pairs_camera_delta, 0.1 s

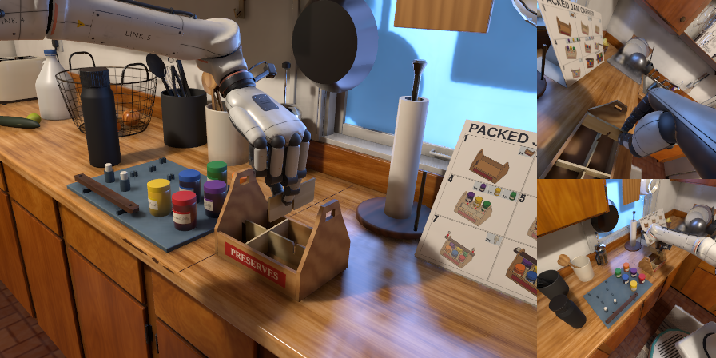R 25 27 800, 5 95 32, 67 21 -71, 0, tips 22 57 176, 24 75 177, 9 64 89, -15 60 80, -31 59 72. Base. Camera 495, 2 -92 -38

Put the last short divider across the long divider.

position x=+5 y=+39 z=+10 rotation rx=-0.5 ry=+1.4 rz=+0.2 grip=+1 thumb thumb_x=+5 thumb_y=+36 thumb_z=-16 index index_x=+7 index_y=-35 index_z=-18 middle middle_x=+0 middle_y=+0 middle_z=+0 ring ring_x=+0 ring_y=+0 ring_z=+0 little little_x=+1 little_y=+0 little_z=+0 | base forward=+0 left=+0 turn_left=+0.0
